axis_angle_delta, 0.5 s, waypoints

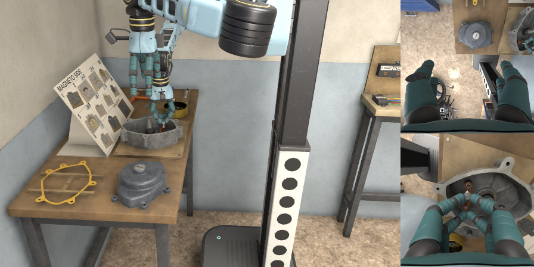R 366 -12 948, -1 -1 -100, 97 24 -2, 6, tips 19 -10 131, 19 11 131, -19 6 130, -19 -6 130. L 344 320 1209, 0 0 -100, 0 -100 0, 112, tips 19 66 131, 19 -66 131, -19 -66 131, -19 66 131. Base. Camera 157 1164 1520, 5 -88 -47, -100 -6 0

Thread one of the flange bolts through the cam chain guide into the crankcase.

right position: 0.0 0.2 -0.6; rotation: -0.02 -0.67 0.74 0.7; gripper: 0.0; thumb: 0.0 0.5 -0.2; index: 0.0 -0.9 -0.4; middle: 0.0 -0.7 -0.3; ring: 0.0 0.6 -0.2
left position: 0.0 -0.1 0.0; rotation: 0.79 0.60 -0.11 0.1
